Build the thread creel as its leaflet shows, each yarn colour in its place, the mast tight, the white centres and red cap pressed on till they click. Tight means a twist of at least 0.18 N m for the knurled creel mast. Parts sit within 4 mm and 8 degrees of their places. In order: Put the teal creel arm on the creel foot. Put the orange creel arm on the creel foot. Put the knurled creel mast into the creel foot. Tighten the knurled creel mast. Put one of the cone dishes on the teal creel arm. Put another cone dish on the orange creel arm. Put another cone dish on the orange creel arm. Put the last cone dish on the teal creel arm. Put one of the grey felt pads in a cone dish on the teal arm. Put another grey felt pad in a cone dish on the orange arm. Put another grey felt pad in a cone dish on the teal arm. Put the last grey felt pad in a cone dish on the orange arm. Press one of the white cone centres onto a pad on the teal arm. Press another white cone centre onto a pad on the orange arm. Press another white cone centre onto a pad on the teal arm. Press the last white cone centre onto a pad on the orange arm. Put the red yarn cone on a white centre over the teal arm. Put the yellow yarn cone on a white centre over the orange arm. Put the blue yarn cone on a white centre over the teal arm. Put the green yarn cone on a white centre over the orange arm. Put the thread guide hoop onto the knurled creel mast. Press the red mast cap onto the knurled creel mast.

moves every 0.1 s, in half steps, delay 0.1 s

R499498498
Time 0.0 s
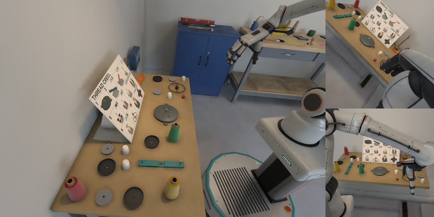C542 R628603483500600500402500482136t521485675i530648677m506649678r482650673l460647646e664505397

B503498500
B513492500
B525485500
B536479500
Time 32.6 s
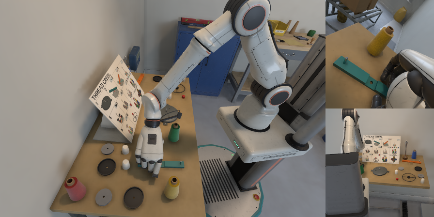C542 R500669342500600499500499400024t524534655i524599656m509561606r486557594l470555585e559523383

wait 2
Rt500503500i500498500
Rt501506500i501495500
hold
Ri500495500
R501498502i500495500
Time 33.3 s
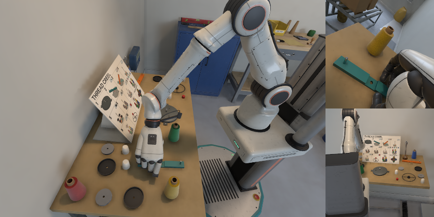C542 R500669342500600499500499400017t524540655i524594656m509561606r486557594l470555585e559523383

Rt500501499i500495500
Rt500502499i501495500
Rt500503500i501495500
Rt500503500i500500499
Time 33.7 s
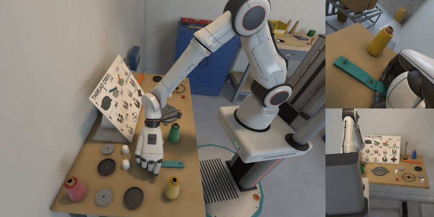C542 R500669342500600499500499400012t525542654i525589657m509561605r486557594l470555585e559523383

Rt500501500i500498499
Rt500507497i501491496m500501497r500501497l500501497
Rt501513494i502485493m500499495r500500496l501500496
Rt502516493i503483492m500500495r500500496l501501496
R503486501t502517493i503483492m500500495r500500496l501501496
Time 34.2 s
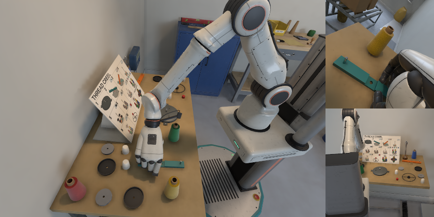C542 R500669342500600500500500400009t525544654i525587656m509561602r486557591l470556582e559524383

R502472504500502500500m500500495r500500496l501501496
R496462520500512500500m500500496r500501496
R490460540500524500500m500500496r500501496l500501497
R486460569500540500500m500500496r500501496l500501497
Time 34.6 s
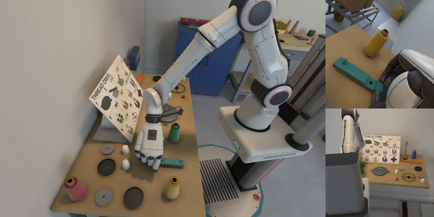C542 R499664345499600500493500400009t525544654i525587656m509561596r486557586l470557577e562521384

R482462593500554500500m500500496r499501496l500501497
R480466611497562499500m500501497r499501497l500501497
R481470619497566499500
R487476621500566500500m500502498r500502498
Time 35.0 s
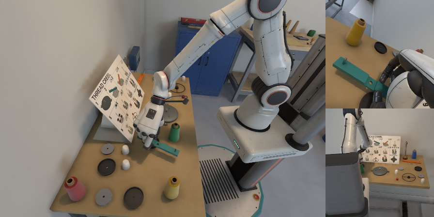C542 R495657363499600498459498409009t525544654i525587656m509562591r486558581l469558574e571514392

R494482622500566500500
R505486624500568500500
R516490623502568499500
R529492623502564499500
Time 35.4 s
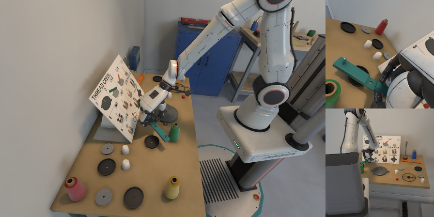C542 R494652393499600496416496446010t525544654i525587656m509564589r486560580l469559573e581509399

R541494620501560497500
R551496613501554497500
R560498604501546497500
R561504591503536496500
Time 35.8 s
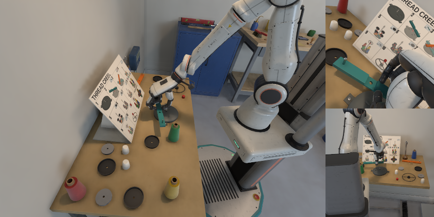C542 R503651418498600494401497487010t525544654i525587656m509564589r486560580l469559573e591506402

R552510573503526496500
R536518547502516499500
R521522526502510499500
R509516509
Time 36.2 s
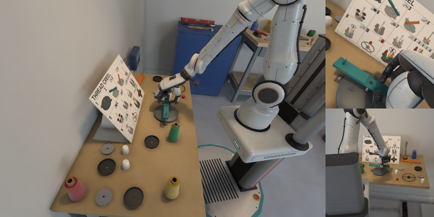C542 R513654432497600494400497506010t525544654i525587656m509564589r486560580l469559573e596505405

R503506501
hold
hold
hold
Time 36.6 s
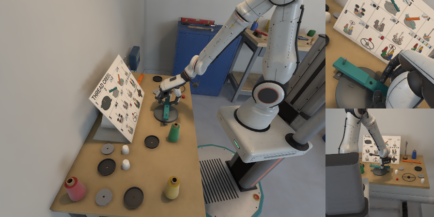C542 R514656433498600495400498506010t525544654i525587656m509564589r486560580l469559573e594506406

hold
R501500497
hold
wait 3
R500504500497498499500
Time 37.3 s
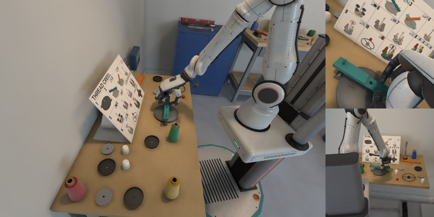C542 R514656433498600495400498506010t525544654i525587656m509564589r486560580l469559573e594506406

R500508500497496499500
R500508500
R500506500
R500508500
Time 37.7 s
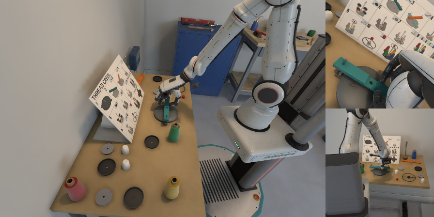C542 R514658433498600494400499504010t525544654i525587656m509564589r486560580l469559573e593507408

R500508500
R502508499
R502508499
R502508499
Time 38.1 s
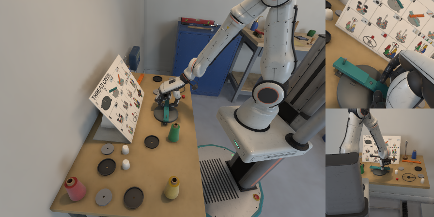C542 R514660433498600494400499505010t525544654i525587656m509564589r486560580l469559573e591507409

R500506500
R500506500
R502508499
R502508499
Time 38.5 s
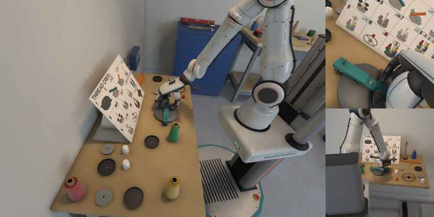C542 R514662433498600494400499505010t525544654i525587656m509564589r486560580l469559573e589508410

R502506499
hold
hold
R500502500t501509496i502490496
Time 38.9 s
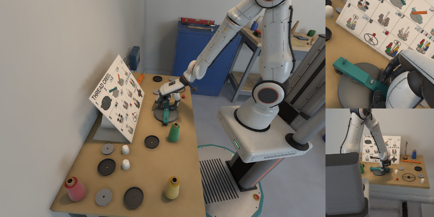C542 R514663433498600494400499505010t525544654i525587656m509564589r486560580l469559573e588509411

R500504500t500501500i500499500
Rt500499500i500501500
R502504499t500498500i500502500
Rt500498500i500502500
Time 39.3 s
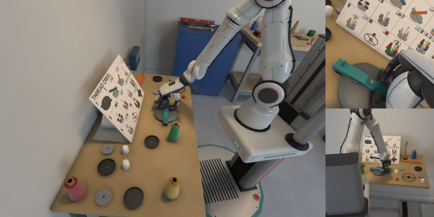C542 R514663433498600494400498505011t525543654i525588656m509564589r486560580l469559573e588509411

R502502499t500497500i500503500
R502500499t499492501i499509500m500499505r500498503l501498503
R502496499t498491502i498510501m500498510r500498509l501497508
R502484499t498492503i498509501m500498511r500498508l500499506
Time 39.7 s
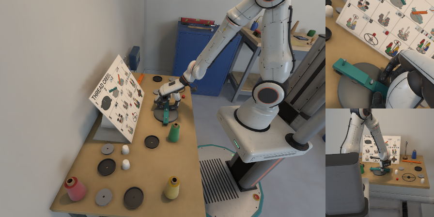C542 R514663433498600494400498505019t524538653i524595656m509563592r486559582l469557574e588509411

R501470502t499498501i499501500m500500508r500499504l500499503
R495460513500502500500t500502500i500498500m500500506r500500503l500500502
R487454528502504499500t501503499r500500503l500500502
R472454553502506499500l501500502
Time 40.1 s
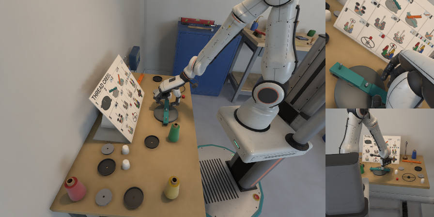C542 R513657435498600494400498506024t523534655i524598656m509562604r486557589l469556580e592507408

R461458576502506499500t500501500m500500501r500500503l501500502
R454474595502506499500t500501500r500500503l501500502
R448488604502506499500l500500502
R447500607502504499500l500499502
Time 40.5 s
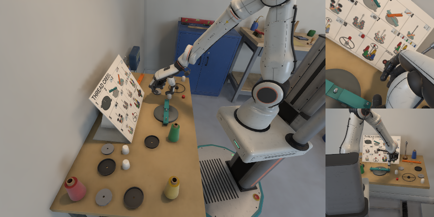C542 R504650453499600495400499510022t524536655i524597656m509561605r486557593l470556583e592508411

R447506607504504500500
R446508605505506502500
R444508602504506503500
R438510602503506501500
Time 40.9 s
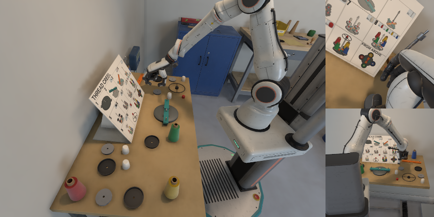C542 R494651473500600496401500513022t524536655i524597656m509561605r486557594l470555585e582516424

R431512597504506500500
R420512584505506502500
R413510568
R417514548506500504500
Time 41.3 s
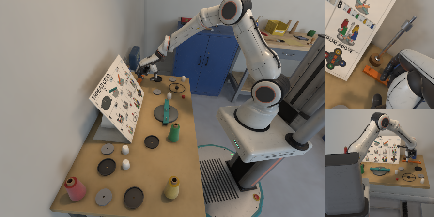C542 R477655497501600497401501517022t524536655i524597656m509561605r486557594l470555585e572529436

R429520527
R451524512
R473522504504500503500
R490512498
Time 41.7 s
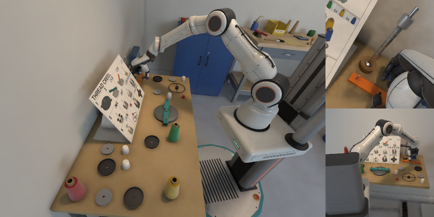C542 R464660503501600498401501517022t524536655i524597656m509561605r486557594l470555585e563543441

R496502495
hold
R501498497
hold
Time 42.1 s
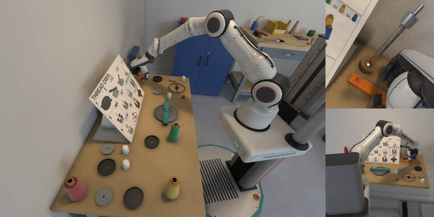C542 R463661503500600500401500517022t524536655i524597656m509561605r486557594l470555585e562544442

hold
hold
R504496498
hold
hold
